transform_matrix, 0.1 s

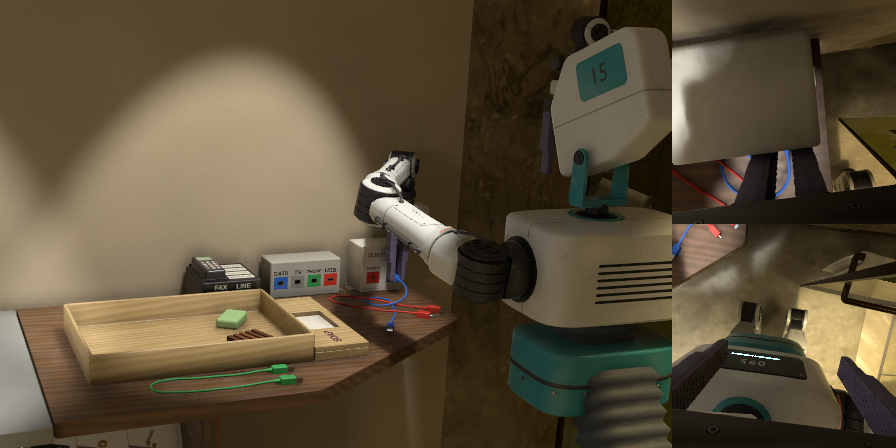R 216 -50 359, 0 0 -100, 0 -100 0, 128. L 597 151 43, 0 0 -100, 5 -100 0, 15. Base. Camera -1369 1053 642, 91 -35 -22, -35 -94 4
right matrix: 1.000 -0.001 0.000 0.216 -0.001 -1.000 0.001 -0.050 0.000 -0.001 -1.000 0.359; gripper: 0.128
left matrix: 0.999 0.051 0.000 0.597 0.051 -0.999 0.003 0.151 0.000 -0.003 -1.000 0.043; gripper: 0.015
base: 0.000 0.000 0.000

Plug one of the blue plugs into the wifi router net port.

right matrix: 1.000 -0.001 0.000 0.215 -0.001 -1.000 0.001 -0.050 0.000 -0.001 -1.000 0.359
left matrix: 0.999 0.051 -0.008 0.595 0.051 -0.999 0.001 0.150 -0.008 -0.001 -1.000 0.045; gripper: 0.027
